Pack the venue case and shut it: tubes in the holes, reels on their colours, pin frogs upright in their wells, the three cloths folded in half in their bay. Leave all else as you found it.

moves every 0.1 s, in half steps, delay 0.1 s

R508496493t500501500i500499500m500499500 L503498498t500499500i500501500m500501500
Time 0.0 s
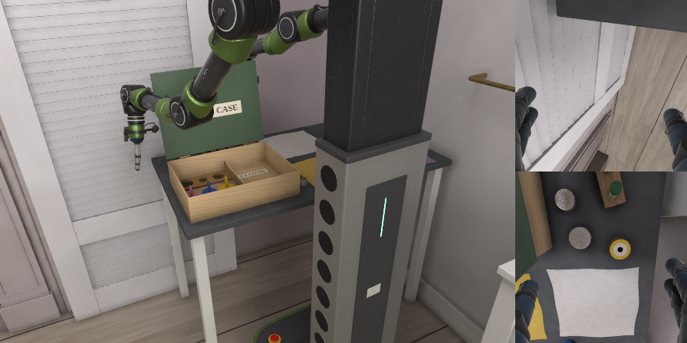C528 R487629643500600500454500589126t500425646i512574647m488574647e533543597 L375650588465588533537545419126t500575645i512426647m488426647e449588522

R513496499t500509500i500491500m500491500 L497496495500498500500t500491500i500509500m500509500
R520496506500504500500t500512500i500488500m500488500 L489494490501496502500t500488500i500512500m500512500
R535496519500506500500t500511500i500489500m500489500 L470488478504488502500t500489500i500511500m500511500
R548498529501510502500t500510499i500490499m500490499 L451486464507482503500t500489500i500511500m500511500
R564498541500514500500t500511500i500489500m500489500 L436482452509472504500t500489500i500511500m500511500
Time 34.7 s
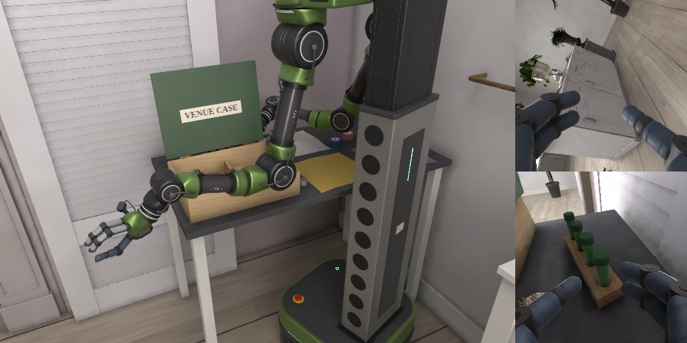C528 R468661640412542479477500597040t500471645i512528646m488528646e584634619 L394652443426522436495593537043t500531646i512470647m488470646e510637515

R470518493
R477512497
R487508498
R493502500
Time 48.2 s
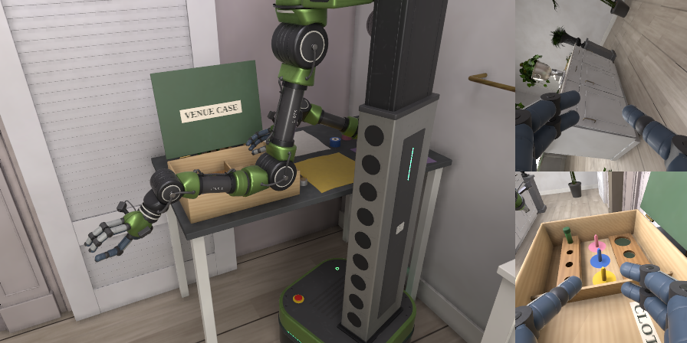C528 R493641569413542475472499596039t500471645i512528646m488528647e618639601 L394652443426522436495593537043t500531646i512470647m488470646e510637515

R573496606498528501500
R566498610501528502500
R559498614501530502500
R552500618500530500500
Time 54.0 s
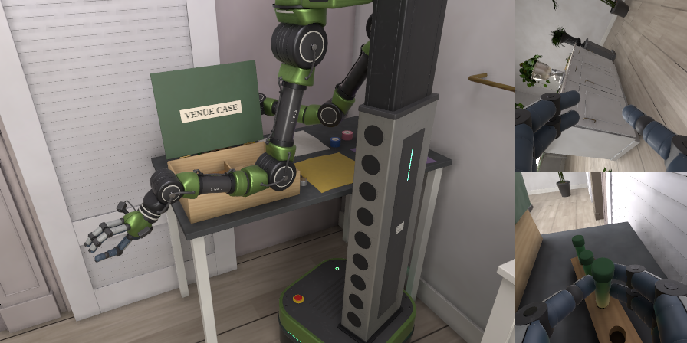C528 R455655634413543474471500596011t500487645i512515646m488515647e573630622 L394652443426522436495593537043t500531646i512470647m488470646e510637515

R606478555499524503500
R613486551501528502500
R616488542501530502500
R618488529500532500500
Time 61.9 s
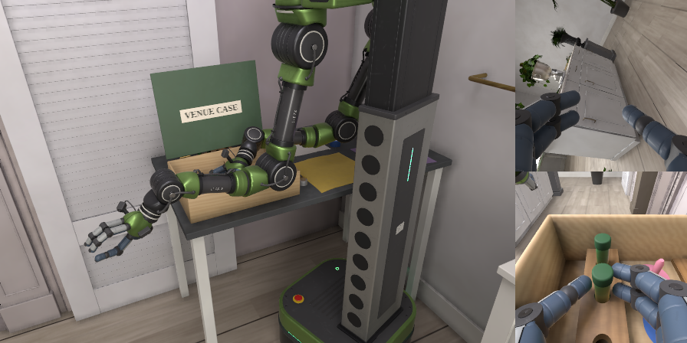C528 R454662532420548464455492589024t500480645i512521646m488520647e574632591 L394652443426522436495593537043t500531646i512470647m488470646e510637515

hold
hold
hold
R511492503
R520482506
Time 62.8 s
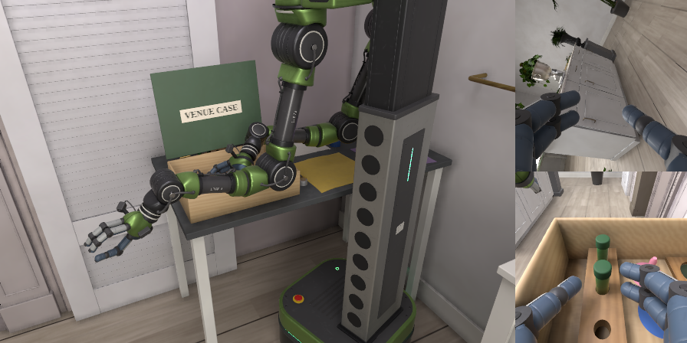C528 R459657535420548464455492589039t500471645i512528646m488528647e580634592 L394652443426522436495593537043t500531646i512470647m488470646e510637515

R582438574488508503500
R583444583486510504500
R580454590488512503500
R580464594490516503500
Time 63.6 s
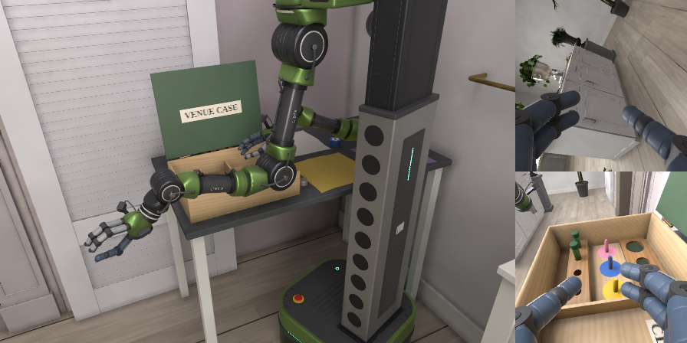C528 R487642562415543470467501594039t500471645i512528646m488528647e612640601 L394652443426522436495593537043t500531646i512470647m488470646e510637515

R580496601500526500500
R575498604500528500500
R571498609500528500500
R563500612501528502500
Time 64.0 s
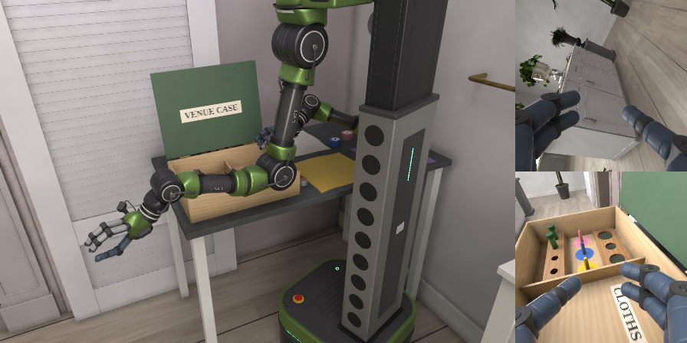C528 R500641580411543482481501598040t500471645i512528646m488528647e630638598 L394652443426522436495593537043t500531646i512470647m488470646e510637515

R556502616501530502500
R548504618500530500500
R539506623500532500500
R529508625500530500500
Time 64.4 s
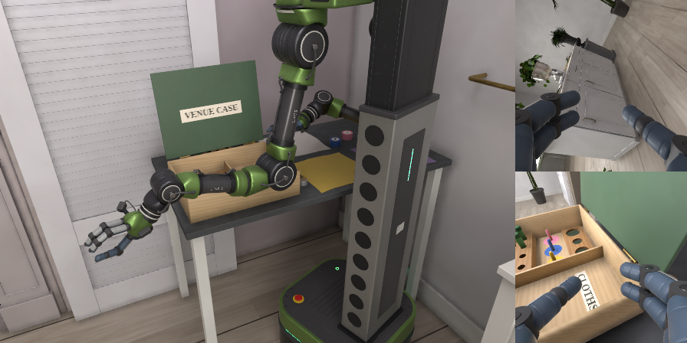C528 R510641599409542497497500600040t500471645i512528646m488528647e640634589 L394652443426522436495593537043t500531646i512470647m488470646e510637515

R512512628500528500500
R495514627500522500500
R471518623
R451518616502502499500
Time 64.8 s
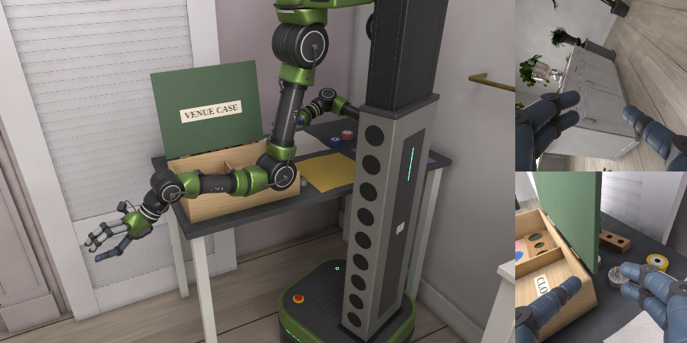C528 R513643621410542511513501599040t500471645i512528646m488528647e635635583 L394652443426522436495593537043t500531646i512470647m488470647e510637515

R433520610502494499500
R422522603500488500500
R410526582500484500500
R397528562500478500500
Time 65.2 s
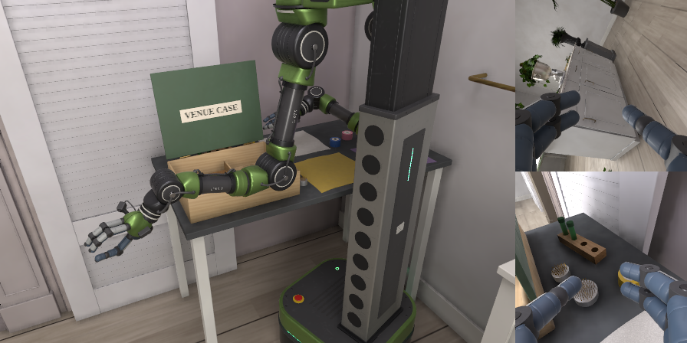C528 R503646640410542510511501599040t500471645i512528646m488528647e617639594 L394652443426522436495593537043t500531646i512470647m488470646e509637515

R388528530500474500500
R384526505500470500500
R387526475502466499500
R392524453502462499500
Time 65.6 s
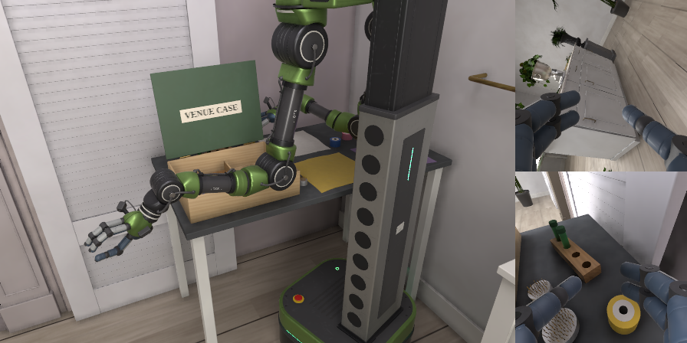C528 R484652647409542496496501600040t500471645i512528646m488528647e599639611 L394652443426522436495593537043t500531646i512470647m488470647e510637515

R396522436500460500500
R399520430500462500500
R405520431500468500500
R410522435500476500500
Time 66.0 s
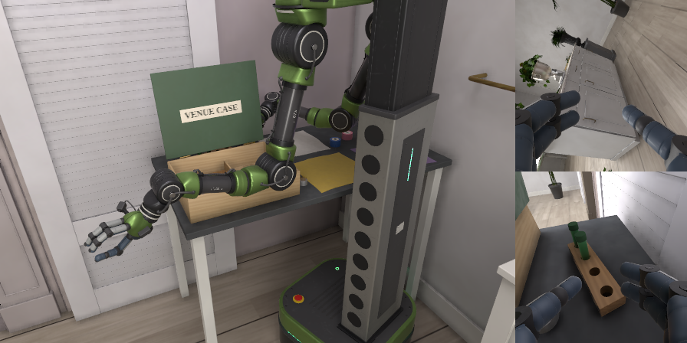C528 R465656638413542476473500596040t500471645i512528646m488528647e581633620 L394652443426522436495593537043t500531646i512470646m488470646e510637515

R421526447500486500500
R430526458
R445526470
R457524479
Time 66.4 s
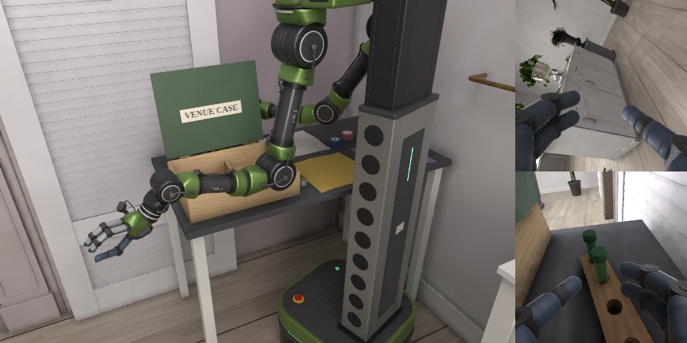C528 R450660628416542466463501593040t500471645i512528646m488528647e567626623 L394652443426522436495593537043t500531646i512470647m488470646e510637515

R471518487
R481512492
hold
hold
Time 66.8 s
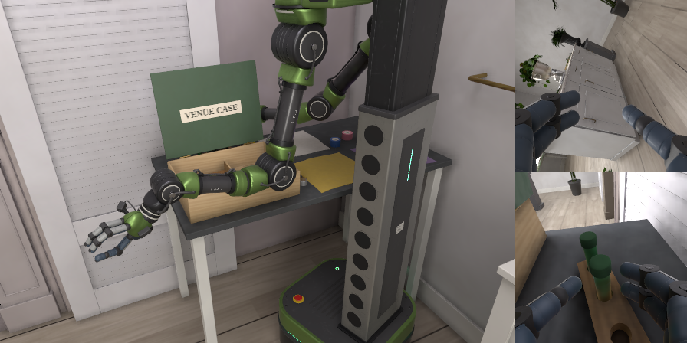C528 R444664625416542466463501593040t500471645i512528646m488528647e561622624 L394652443426522436495593537043t500531646i512470647m488470647e510637515

hold
hold
Rt500505500i500495500m500495500
hold
Rt500505500m500495500
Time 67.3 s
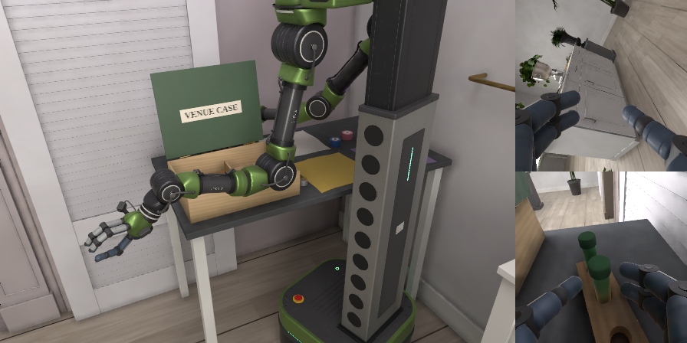C528 R443665625416542466463500593035t500473645i512526646m488526647e560622624 L394652443426522436495593537043t500531646i512470647m488470646e510637515

Rt500505500i500495500m500495500
Rt500505500m500495500
Rt500505500i500496500m500495500
Rt500505500i500496500m500495500
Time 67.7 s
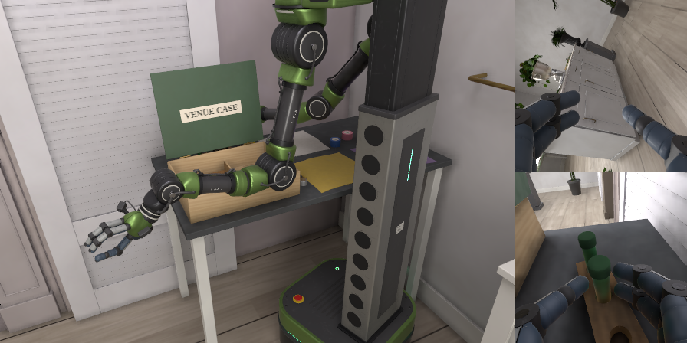C528 R443665625416542466463500593024t500479645i512520646m488520647e560622624 L394652443426522436495593537043t500531646i512470647m488470646e510637515

Rt500505500i500496500m500495500
Rt500505500i500496500m500495500
Rt500505500i500495500m500495500
Rt500499500m500499500
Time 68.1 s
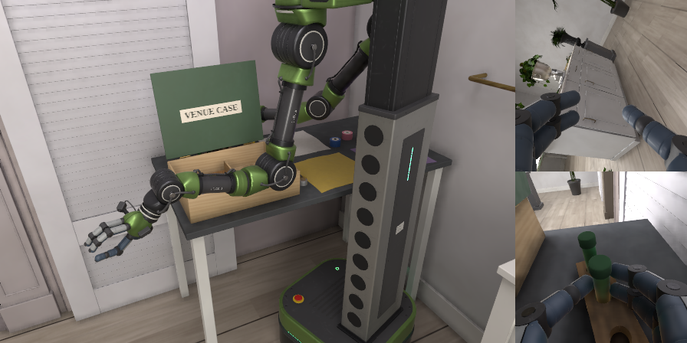C528 R443665625416542466463500593014t500484646i512516646m488515647e560622624 L394652443426522436495593537043t500531646i512470647m488470647e510637515

Rt500501499i500499500m500498499
Rt500506498i500497499m500495498
Rt500512496i500495498m500491497
Rt500515494i500491496m500489496
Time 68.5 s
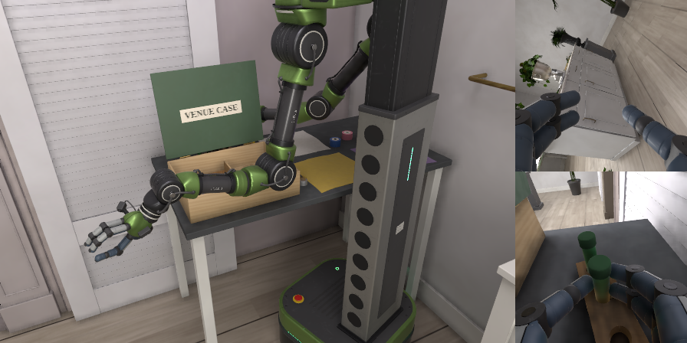C528 R443665625416542466463500593012t500485645i512515647m488515647e560622624 L394652443426522436495593537043t500531646i512470647m488470647e510637515

hold
Rt500512495m500488496
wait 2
R502492499
R502482499
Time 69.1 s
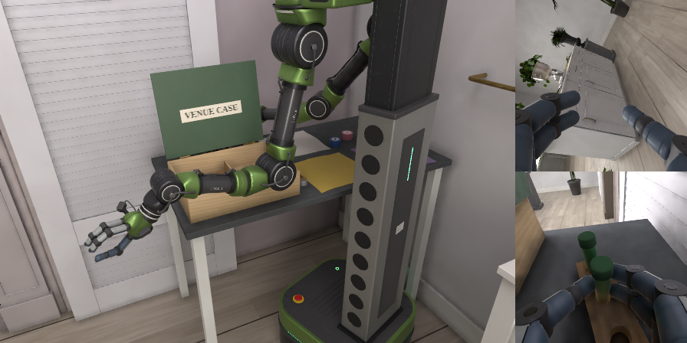C528 R443665625416542466463500593011t500487645i512514646m488515647e560622624 L394652443426522436495593537043t500531646i512470646m488470646e510637515

R502464499
R507450503
R524440516500502500500
R547442532500508500500
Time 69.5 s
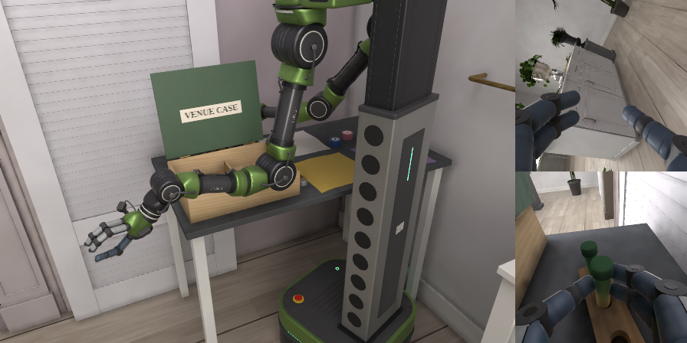C528 R443660625416542466463500593011t500487645i512514646m488515647e561623624 L394652443426522436495593537043t500531646i512470647m488470647e510637515

R574454549500514500500
R591466557501518502500
R603478562501520502500
R607486562501524502500
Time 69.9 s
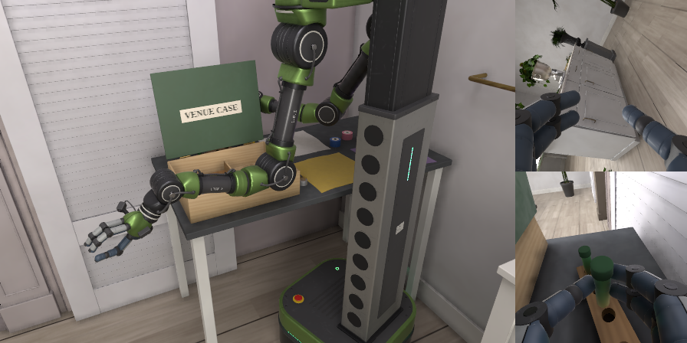C528 R453652632414543472469500595011t500487645i512514646m488515647e572629622 L394652443426522436495593537043t500531646i512470647m488470647e510637515

R609492560498526501500
R611494559498528501500
R613492551498528501500
R617490539500530500500
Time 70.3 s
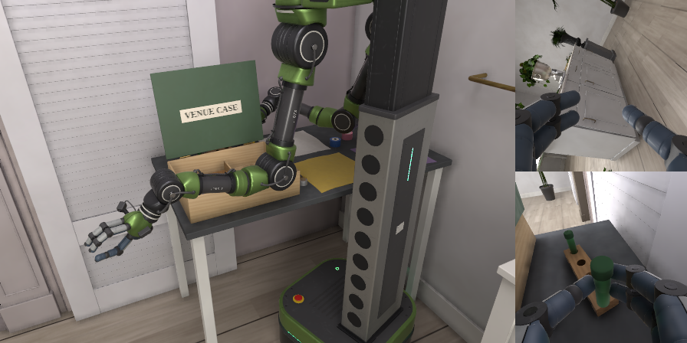C528 R472650643411542485484500599011t500487645i512514646m488515647e588636617 L394652443426522436495593537043t500531646i512470647m488470646e510637515

R620486517500530500500
R619482492500530500500
R610476462501526502500
R600472437501522502500
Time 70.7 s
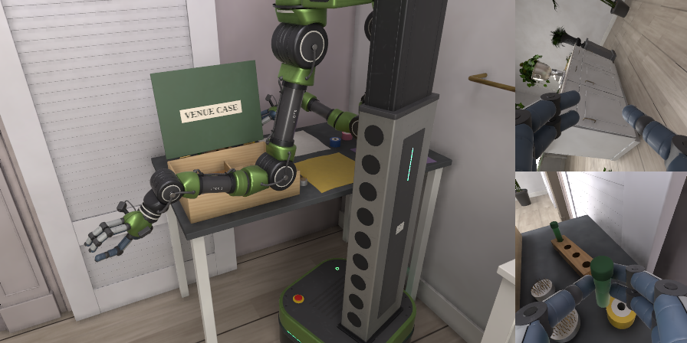C528 R492648647410543501502500600011t500487645i512514646m488515647e604639606 L394652443426522436495593537043t500531646i512470647m488470647e510637515

R589470419501518502500
R578470409500514500500
R566468400
R553468394500498500500
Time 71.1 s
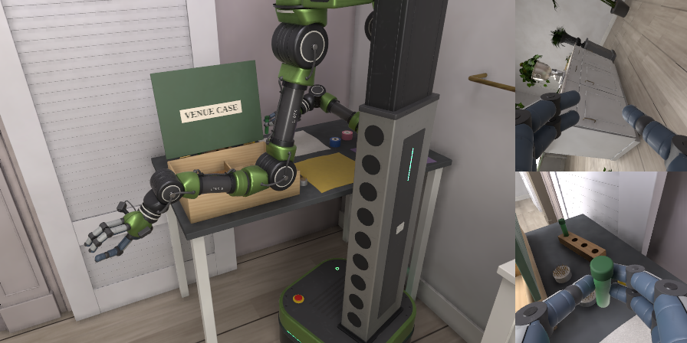C528 R507643635410542513514500599011t500487645i512514646m488515647e622638589 L394652443426522436495593537043t500531646i512470647m488470646e510637515

R532470390498488501500
R511472386498480501500
R493476383498474501500
R481480383501470502500
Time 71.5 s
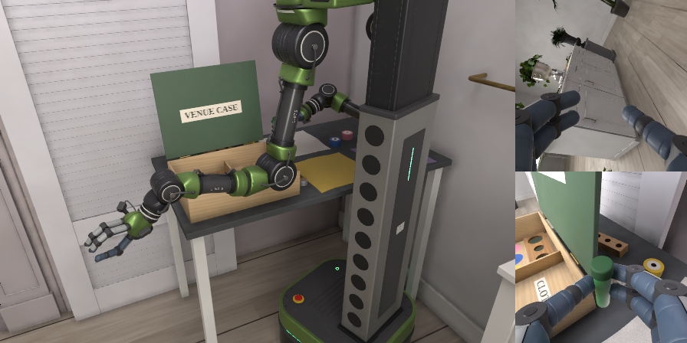C528 R514638616410543509510500599011t500487645i512514646m488515647e636635584 L394652443426522436495593537043t500531646i512470647m488470646e509637515

R474488383501468502500
R469494383500468500500
R463498384498468501500t500511496i500491497m500487495
R458502388498466501500
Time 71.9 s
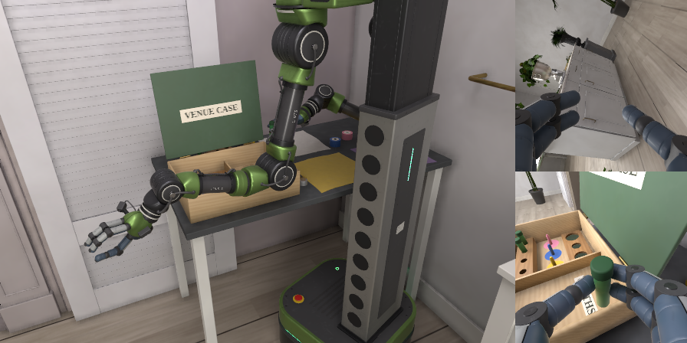C528 R509635596410542494493499600011t500487645i512514646m488515647e638635592 L394652443426522436495593537043t500531646i512470647m488470646e510637515

R452502389498466501500
R445504393500466500500
R437506396500470500500
R430508400502472499500
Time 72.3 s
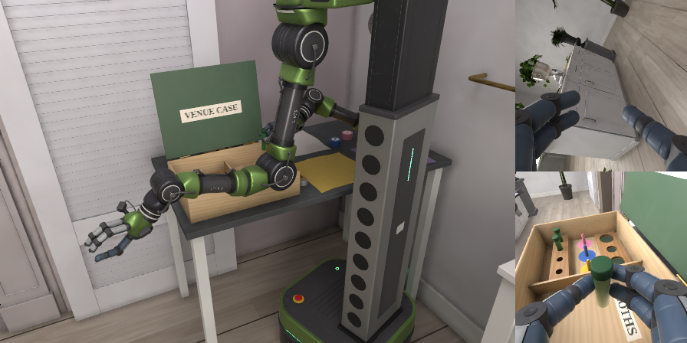C528 R501636576412542477474500597011t500486645i512514646m488514647e628638599 L394652443426522436495593537043t500531646i512470647m488470647e510637515

R425512403502476499500
R421514408503476498500
R419520411505480497500
R416524415507480496500
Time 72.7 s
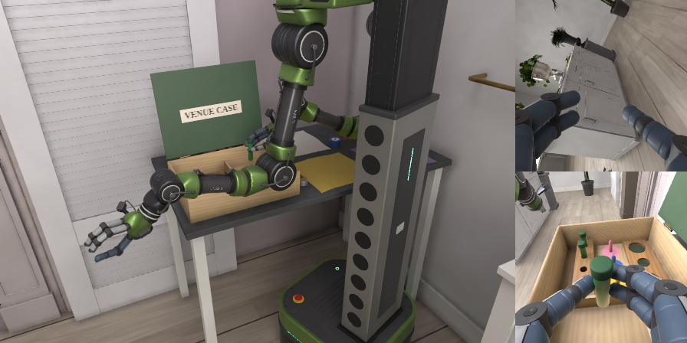C528 R488638559417543465460499592011t500486645i512514646m488514647e610640600 L394652443426522436495593537043t500531646i512470647m488470646e510637515

R420530422505484497500
R424536429505488497500
R437542442
R450546456502496499500
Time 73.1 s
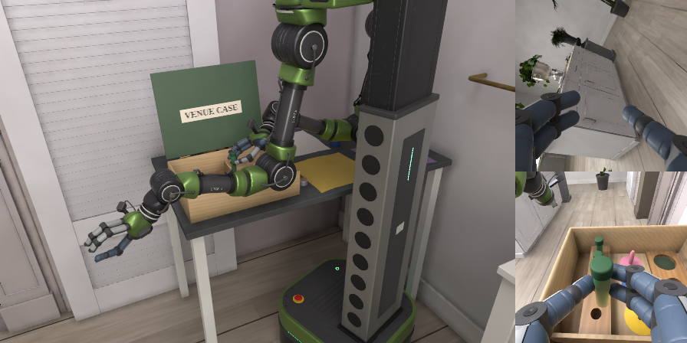C528 R474643545422546458451497587011t500486645i512514646m488514647e592638597 L394652443426522436495593537043t500531646i512470647m488470646e510637515

R466546471
R477542481
R488534488
R492522495
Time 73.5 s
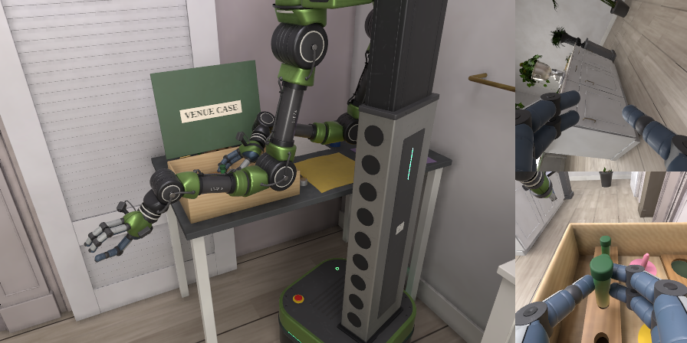C528 R467651538423547457450496586011t500486645i512514646m488514647e585636595 L394652443426522436495593537043t500531646i512470647m488470646e510637515

hold
R500502500
hold
hold
R502502499
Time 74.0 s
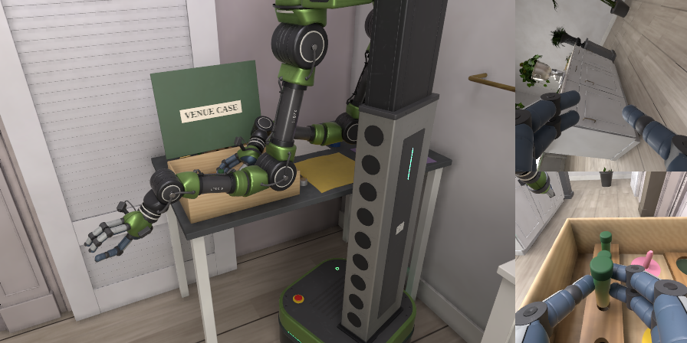C528 R465654538423547457450496586011t500486645i512514646m488514647e584636595 L394652443426522436495593537043t500531646i512470647m488470647e510637515

hold
R502508499
R502510499
R503516501
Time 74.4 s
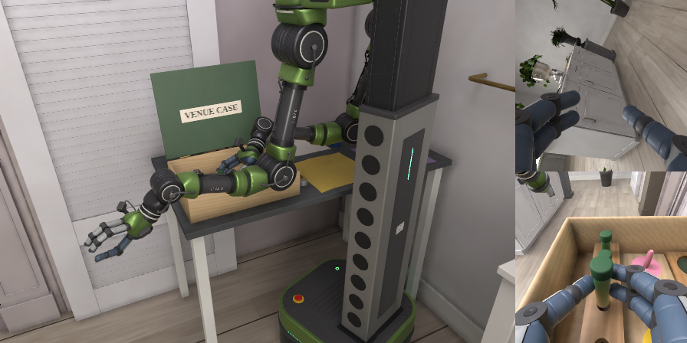C528 R465655537423547457450496586011t500486645i512514646m488514647e584636595 L394652443426522436495593537043t500531646i512470647m488470646e510637515

R503516501
R503518501
R503518501
R503518501
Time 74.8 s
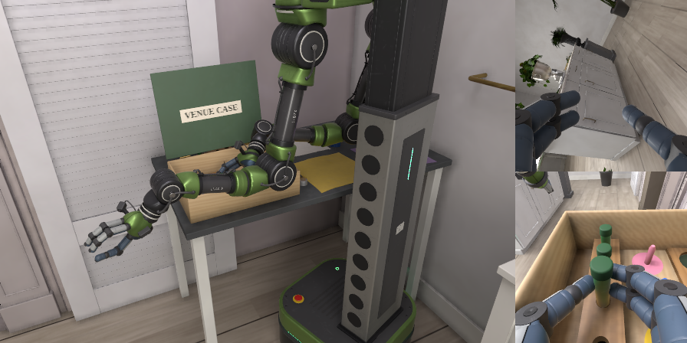C528 R465658537423547457450496586011t500486645i512514646m488514647e584636595 L394652443426522436495593537043t500531646i512470647m488470646e510637515

R503516501
R502514499
R502512499
R502508499
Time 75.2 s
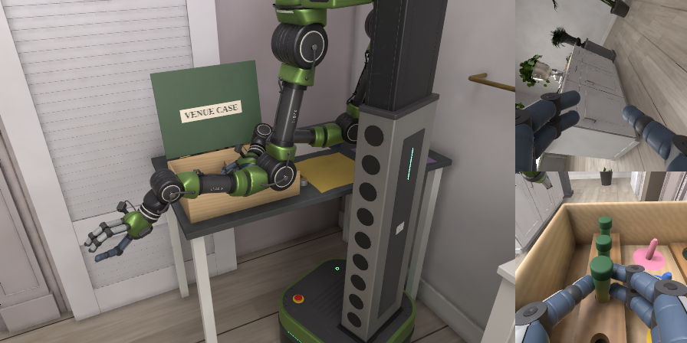C528 R465661537423547457450496586011t500486645i512514646m488514647e584636595 L394652443426522436495593537043t500531646i512470646m488470646e510637515

hold
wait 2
Rt500508497i500493497m500490496
Rt500503499i500498499m500497499
Rt500499500i500501500m500501500
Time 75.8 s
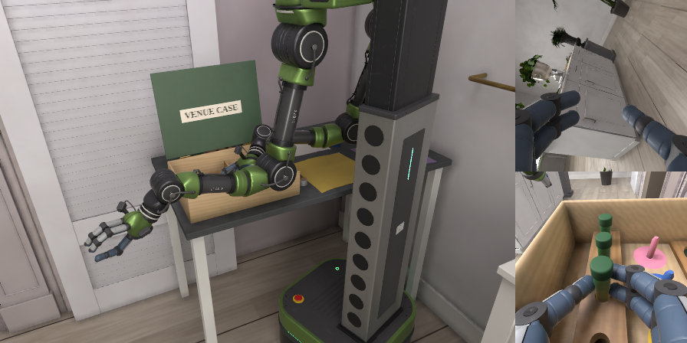C528 R465662537423547457450496586011t500486645i512514646m488514647e584636595 L394652443426522436495593537043t500531646i512470647m488470647e510637515

Rt500498500i500502500m500502500
Rt500497500i500503500m500503500
Rt500496500i500504500m500504500
Rt500488500i500511500m500511500
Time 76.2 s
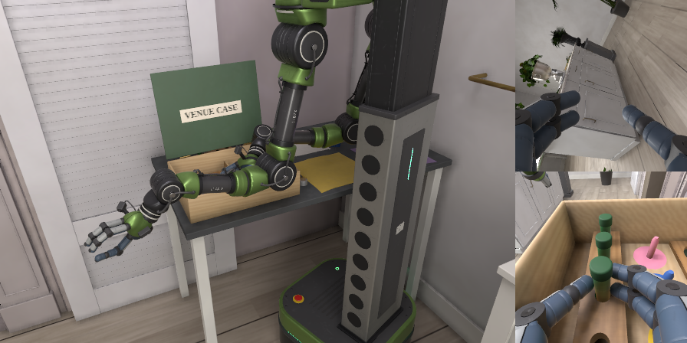C528 R465662537423547457450496586016t500484645i512516646m488517647e584636595 L394652443426522436495593537043t500531646i512470647m488470646e510637515

Ri500509500
Rm500507499
hold
hold
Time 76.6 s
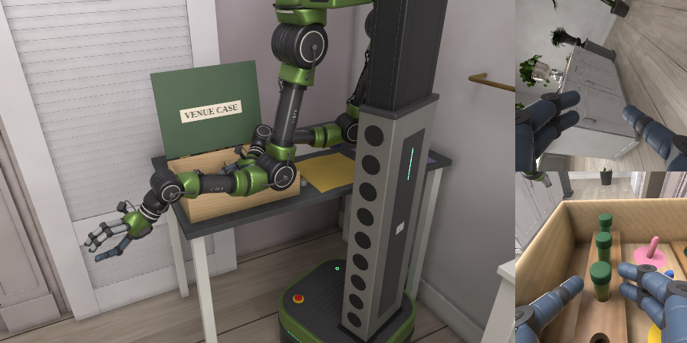C528 R465662537423547457450496586036t500473645i512526646m488526647e584636595 L394652443426522436495593537043t500531646i512470647m488470646e510637515

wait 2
R512492504
R520482509
R538466521
R552450532499502503500
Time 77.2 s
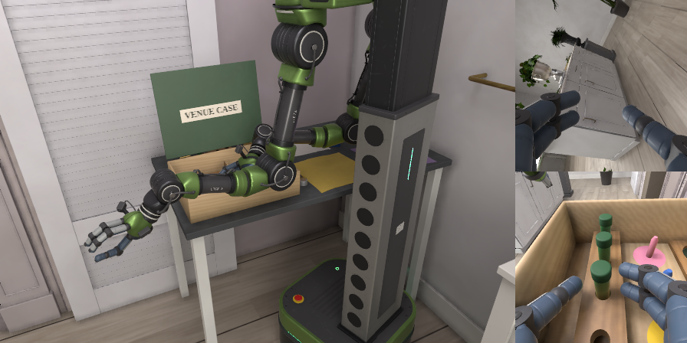C528 R466661538423547457450496586038t500472645i512526646m488527646e585636595 L394652443426522436495593537043t500531646i512470647m488470646e510637515

R560434550497508502500
R562422563493514504500
R559422579491522505500
R558434589491526505500
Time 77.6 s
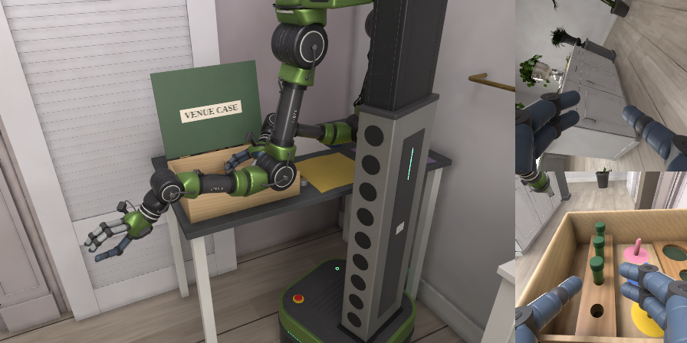C528 R475651545421545459453497588038t500472645i512526646m488527646e596639598 L394652443426522436495593537043t500531646i512470647m488470646e510637515

R563456597493528504500
R572474599497528502500
R580488601498526501500
R581492600501526502500
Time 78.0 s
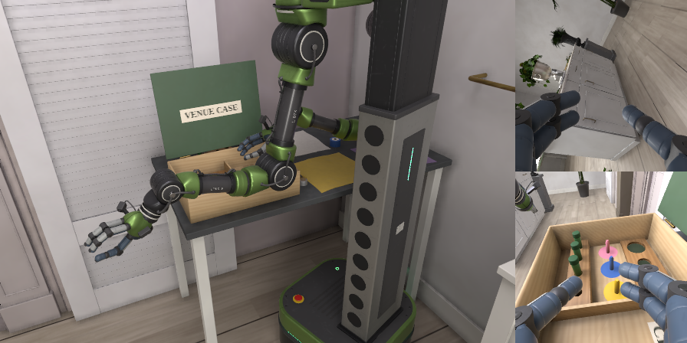C528 R486642562414542470467500595038t500472645i512527646m488527646e612640601 L394652443426522436495593537043t500531646i512470647m488470646e510637515

R581496600501524502500
R580496601501524502500
R575498604500526500500
R568500609500526500500
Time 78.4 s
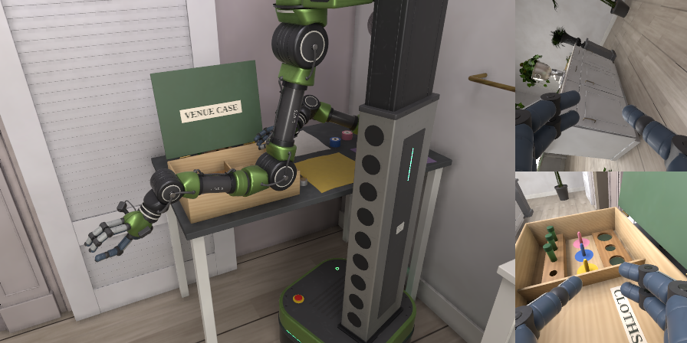C528 R500641579411542483481500598038t500472645i512527646m488527646e630638599 L394652443426522436495593537043t500531646i512470647m488470647e510637515

R559502614500528500500
R550502617500528500500
R540506621500530500500
R530508624500530500500
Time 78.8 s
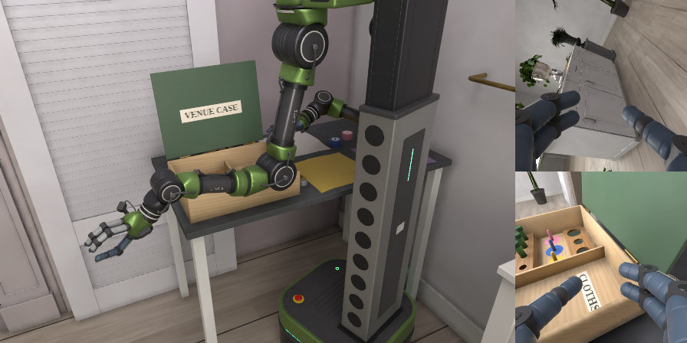C528 R510641599409542497497500600038t500472645i512527646m488527646e640634590 L394652443426522436495593537043t500531646i512470647m488470646e510637515

R515512626501528502500
R499514627502522499500
R475516625502514499500
R453516619502504499500
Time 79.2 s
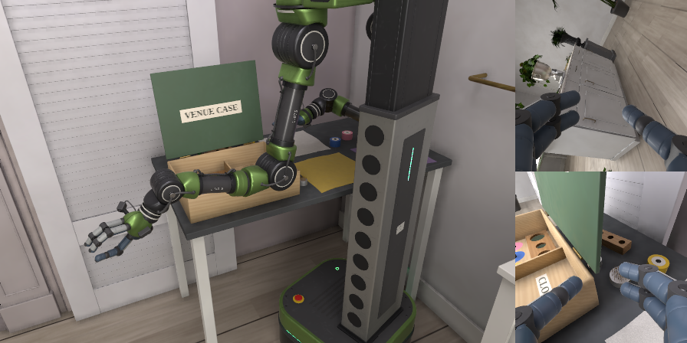C528 R514643620410542511512500599038t500472645i512527646m488527646e636634582 L394652443426522436495593537043t500531646i512470647m488470647e510637515

R434520612500496500500
R424522602500490500500
R411524584500484500500
R399526565502478499500
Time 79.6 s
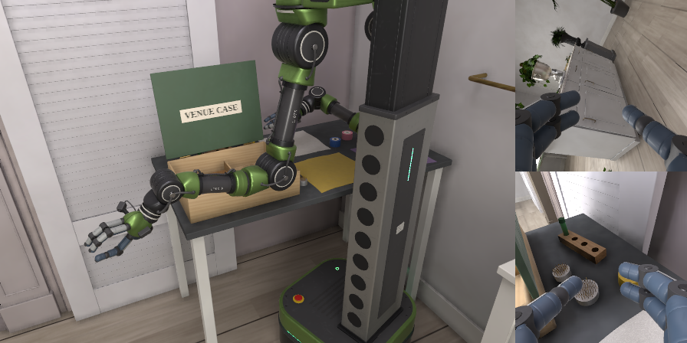C528 R504646639410542510512500599038t500472645i512527646m488527646e618639593 L394652443426522436495593537043t500531646i512470647m488470646e509637515

R387526538500472500500
R382526510500470500500
R384524479500468500500
R389522452502466499500
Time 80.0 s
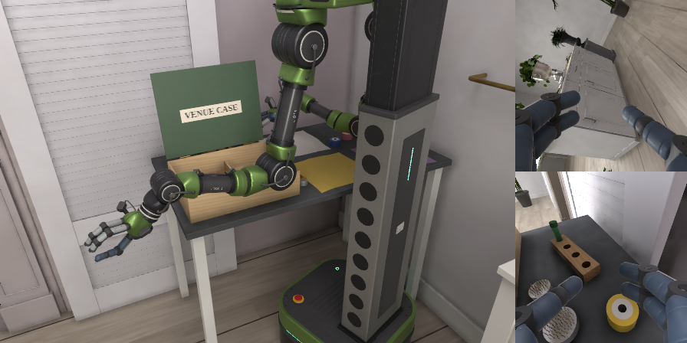C528 R485651648409541497497500600038t500472645i512527646m488527646e599639610 L394652443426522436495593537043t500531646i512470647m488470646e510637515

R395518435502464499500
R398514428500464500500
R399514425500464500500
R402514426500468500500
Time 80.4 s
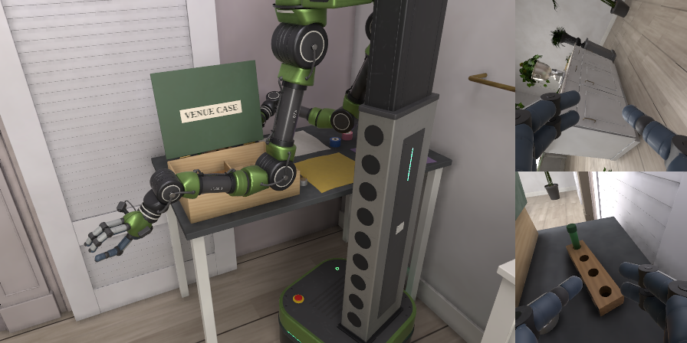C528 R466655638412542478476500597038t500472645i512527646m488527646e583634619 L394652443426522436495593537043t500531646i512470647m488470647e510637515

R404516430500474500500
R410518435500482500500
R419520446500490500500
R429522456
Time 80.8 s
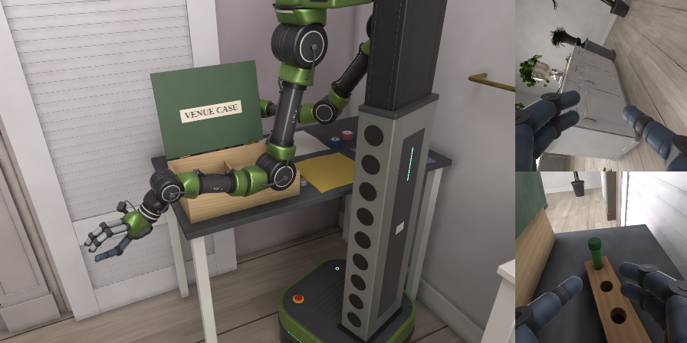C528 R449658626417541464460500592038t500472645i512527646m488527646e565625623 L394652443426522436495593537043t500531646i512470647m488470646e510637515

R444524469
R458524476502500499500
R473518486
R483512491
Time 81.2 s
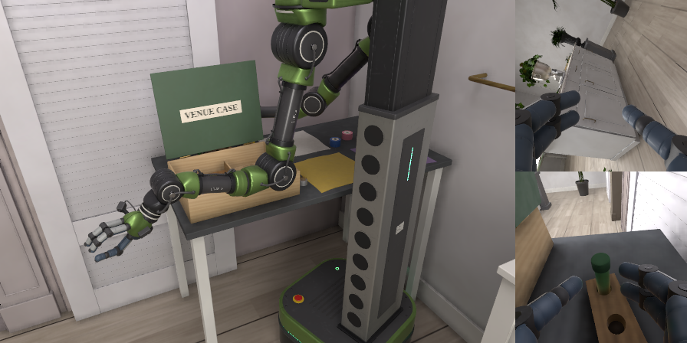C528 R437662619417542462458500591038t500472645i512527646m488527646e553617624 L394652443426522436495593537043t500531646i512470647m488470646e510637515

hold
hold
hold
hold
